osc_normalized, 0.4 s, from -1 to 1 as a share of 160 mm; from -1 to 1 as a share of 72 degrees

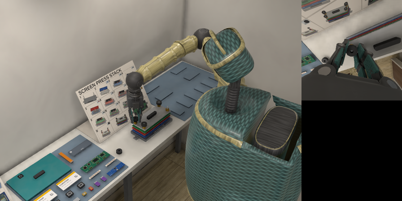R 580 -130 106, -1 0 -100, -75 -67 0, 27. Base. Camera -267 1083 1306, 43 -68 -59, -85 -53 1

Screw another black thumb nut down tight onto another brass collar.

[0.001, 0.000, -0.004, -0.005, 0.001, -0.181, 0.25, 0.000, 0.000, 0.000]
